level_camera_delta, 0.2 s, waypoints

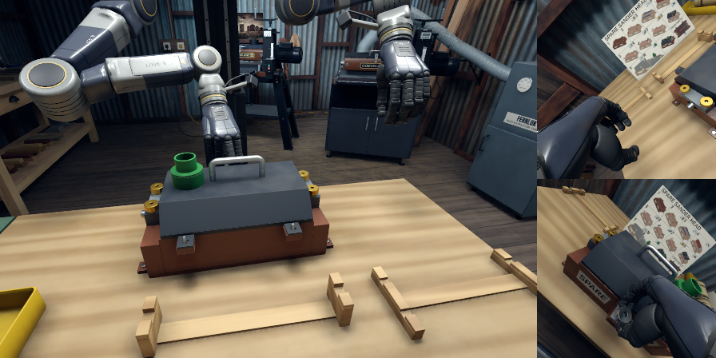R -89 291 598, 1 100 -1, 36 -1 -93, 22, tips 13 28 124, 24 64 125, 8 66 126, -10 42 56, -22 42 51. L 241 162 565, 0 100 -1, -4 1 100, 34, tips 15 -23 124, 21 -71 125, 4 -71 125, -12 -72 121, -28 -74 110. Base. Camera 397, 0 48 88, 100 0 0

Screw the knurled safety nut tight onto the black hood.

R499502500501490502485t501500500i500501500m500500499r500500500l500500500 L500501499500500500499t500501500m500501500r500500500l500500500 B501500500
